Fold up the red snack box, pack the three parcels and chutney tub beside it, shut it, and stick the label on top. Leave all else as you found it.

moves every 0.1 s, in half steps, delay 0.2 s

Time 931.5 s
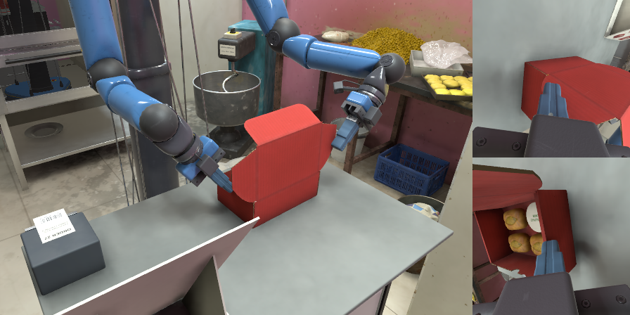C530 R494622428559579518436559450000e415575484 L559608451445571456443429458000e531559529

L446502502474484469500
L445502492476482461500
L447502484480480457500
L453504474482480458500
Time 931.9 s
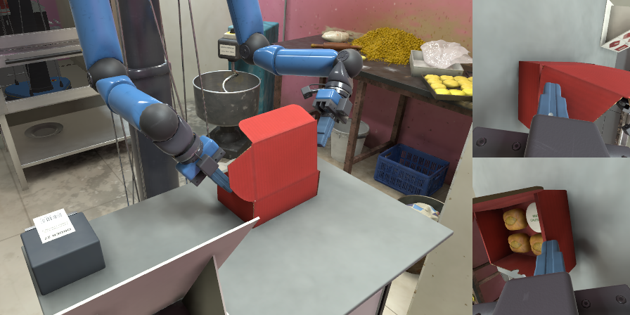C530 R494622428559579517436559450000e415575484 L547609455467569435433435464000e511572546

L459506463482480458500
L472506451486482460500
L487504440488484464500
L499502436490486469500
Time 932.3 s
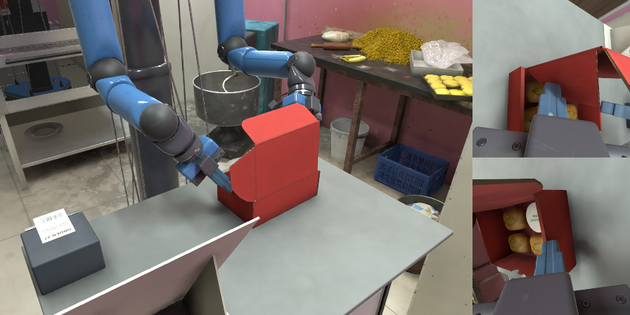C530 R494622428559579517436559450000e415575484 L537610449500565424421454460000e494577559

L505500437493488476500
L504500459497494485500
L502500485498498495500
L502502496
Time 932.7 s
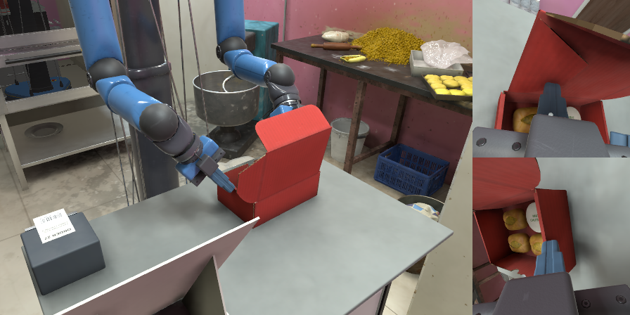C530 R494622428559579517436559450000e415575484 L537609437521558421416469455000e494577557

hold
hold
hold
hold
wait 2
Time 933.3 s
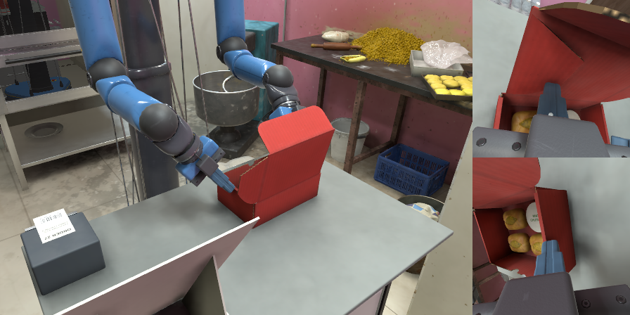C530 R494622428559579517436559450000e415575484 L537609436522557421416469455000e494577556

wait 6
L503502495
hold
hold
hold
L483502539502502505500
L463500580501504510500
L446494589500502504500
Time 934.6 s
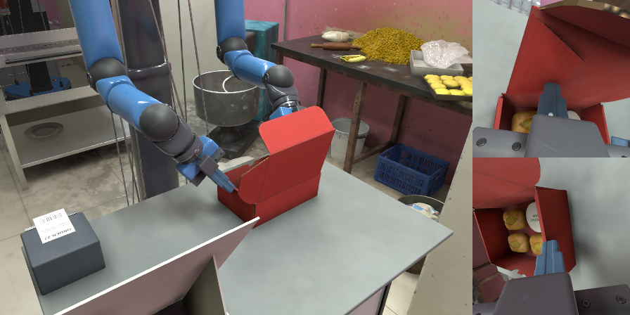C530 R494622428559579517436559450000e415575484 L537609436522557421416469455000e494577556

L440492579501500498500
L462500561510502508500
L491510541517506523500
L519516520523508533500
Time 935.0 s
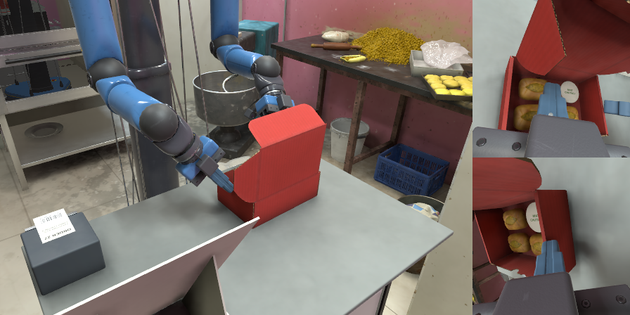C530 R494622428559579517436559450000e415575484 L527608454519559421417467455000e487577574

L537518507524510539500
L545518502525512541500
L546516500525512541500
L545514502526512540500
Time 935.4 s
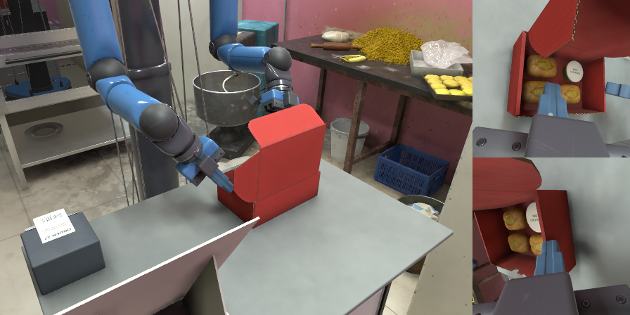C530 R494622428559579517436559450000e415575484 L529611460501572431423456454000e488577569

L542516503525512537500
L529530498517508523500
L514544492
L507546492
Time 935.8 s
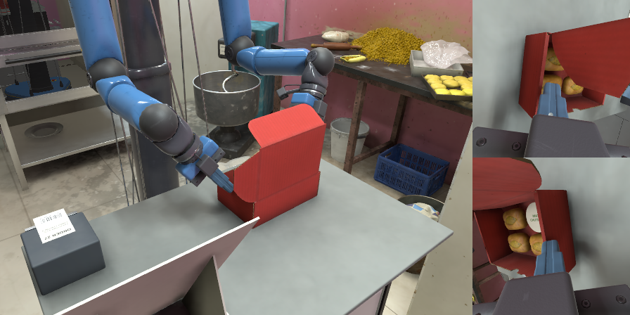C530 R494622428559579517436559450000e415575484 L538615461472580446433443451000e502575552

L504538493
L503522495
hold
hold
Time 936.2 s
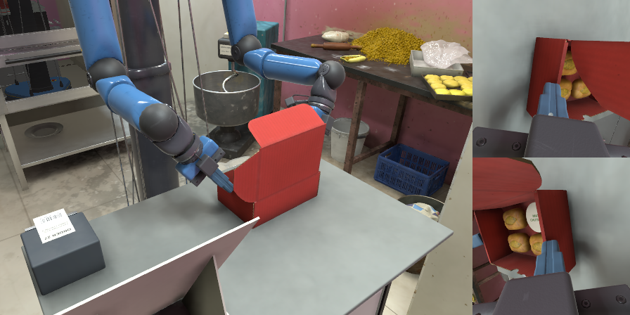C530 R494622428559579517436559450000e415574484 L540622460468580449435442451000e505574549

R483494489
R466474470503498504500
R469454444510494503500
R479444427520488502500
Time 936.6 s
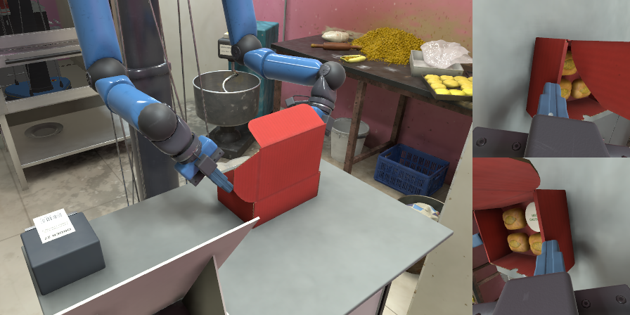C530 R492622427558579517436558450000e415575484 L540622460467579448435441452000e506574548

R487446415528484499500
R498450412530484499500
R516462417525488500500
R531476423515492502500
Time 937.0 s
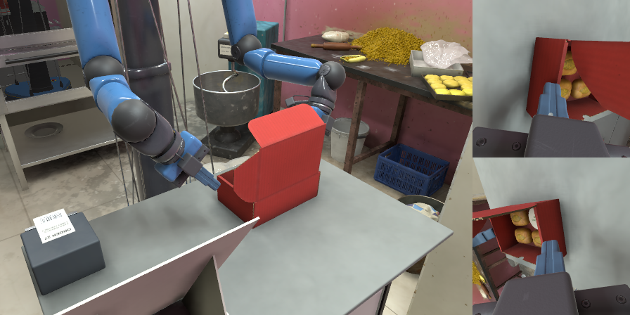C530 R486610413557576532440565454000e420568466 L540622460467579448435441452000e506574548

R539488434506494501500
R543498446502498501500
R544508479
R539514517
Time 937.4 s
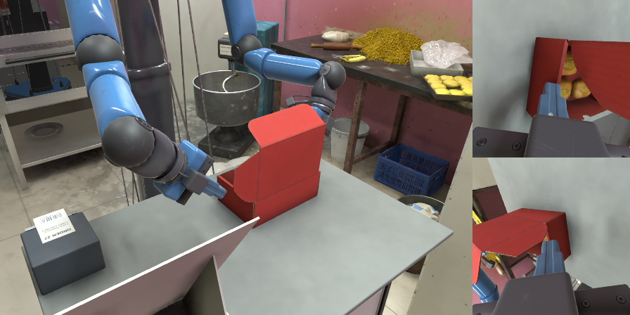C530 R491604397555570546444571458000e429550442 L540622460467579449435441451000e506574548

R536518538
R538518544
R527512529
R513508509
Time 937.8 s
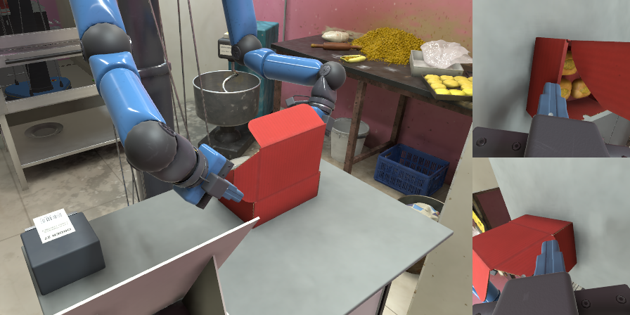C530 R499605398554571546443571458000e433547441 L540622460467579449435441451000e506574548

hold
hold
hold
hold
